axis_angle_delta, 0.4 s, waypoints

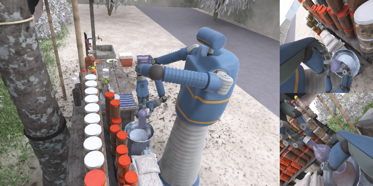R 502 -16 495, 33 91 -26, 94 -34 0, 77, tips 26 21 198, 36 123 199, 7 125 199, -22 123 193. L 516 -8 640, -19 -14 -97, 5 -99 13, 25, tips 27 -48 197, 42 -95 199, 11 -102 199, -19 -69 90. Camera 682 1306 1624, -9 -83 -55, -100 6 7

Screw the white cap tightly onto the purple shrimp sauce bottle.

right position: 0.0 0.0 0.2; gripper: 6.2; thumb: 0.4 3.1 -0.5; index: 0.1 -1.6 -0.2; middle: 0.0 -0.8 -0.2; ring: 0.1 -0.5 -0.1
left position: -0.5 -0.3 -0.6; rotation: 0.60 -0.80 0.00 6.1; gripper: 0.9; thumb: 0.3 -2.0 -0.6; index: -0.2 1.2 -0.4; middle: -0.1 1.0 -0.3; ring: 0.0 0.0 0.0
